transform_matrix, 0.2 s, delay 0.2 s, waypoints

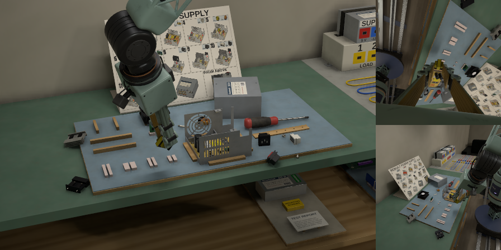R 724 241 133, 9 -45 -89, 86 -41 30, 29. Base. Camera 7 1297 816, 47 -76 -46, -86 -51 -3
matrix: 0.500 0.861 0.094 0.724 0.793 -0.412 -0.449 0.241 -0.347 0.299 -0.889 0.133; gripper: 0.029
base: 0.000 0.000 0.000

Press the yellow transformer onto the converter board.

matrix: 0.556 0.819 0.140 0.699 0.830 -0.538 -0.149 0.165 -0.047 0.199 -0.979 0.149; gripper: 0.021
